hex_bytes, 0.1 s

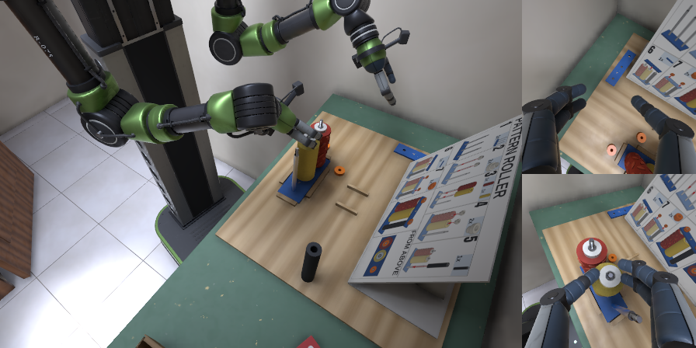R 98 511 527, 68 70 20, 45 -20 -87, 26, tips 0 -22 146, 12 21 146, -12 23 147. L 313 476 647, 57 82 -8, -13 0 -99, 63, tips 0 41 145, 12 -40 146, -12 -40 146. Base. Camera 687, -3 78 62, 100 4 0

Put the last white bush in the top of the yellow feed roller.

800800800800800800D058008008008008008008008008008008008008008008007F5800800800800800800800800800800800800
